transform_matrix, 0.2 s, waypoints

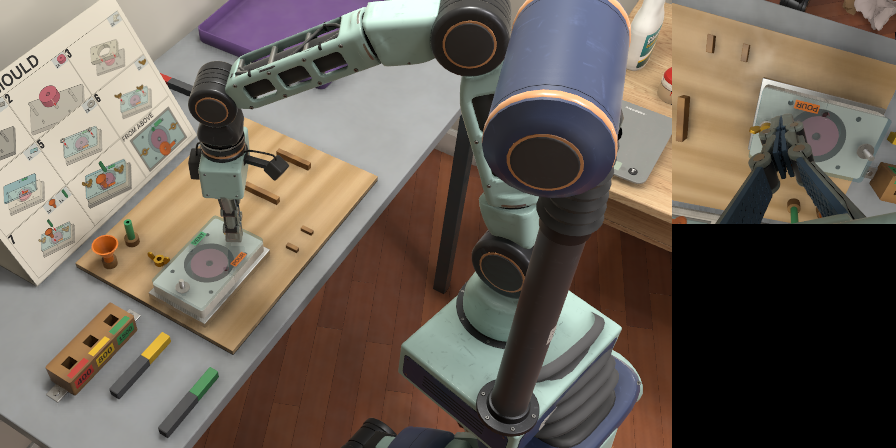R 404 228 88, 0 -1 -100, -68 74 -1, 0. Base. Camera -338 754 1124, 46 -47 -75, -71 -71 1
matrix: -0.735 -0.678 0.003 0.404 -0.678 0.735 -0.006 0.228 0.002 -0.007 -1.000 0.088; gripper: 0.000
base: 0.000 0.000 0.000

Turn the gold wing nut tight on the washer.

matrix: -0.680 -0.734 0.000 0.426 -0.734 0.680 -0.003 0.238 0.002 -0.002 -1.000 0.088
